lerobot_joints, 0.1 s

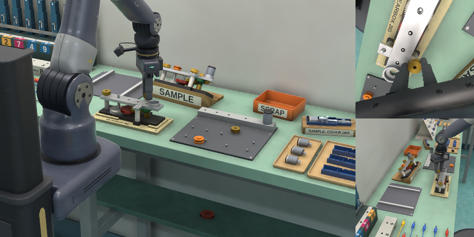R joints 6 26 107 0 47 -139, 417 -38 81, 0 0 -100, 74 67 0, 26. Torso joints 561. Base. Camera -1055 -851 782, 82 39 -42, 44 -90 1
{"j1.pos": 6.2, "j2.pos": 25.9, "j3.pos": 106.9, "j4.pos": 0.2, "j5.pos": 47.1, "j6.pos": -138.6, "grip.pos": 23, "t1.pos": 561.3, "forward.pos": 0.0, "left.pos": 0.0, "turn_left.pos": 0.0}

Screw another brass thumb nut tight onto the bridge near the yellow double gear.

{"j1.pos": 6.1, "j2.pos": 25.7, "j3.pos": 107.0, "j4.pos": 0.1, "j5.pos": 47.2, "j6.pos": -111.2, "grip.pos": 0, "t1.pos": 561.4, "forward.pos": 0.1, "left.pos": 0.0, "turn_left.pos": 0.0}
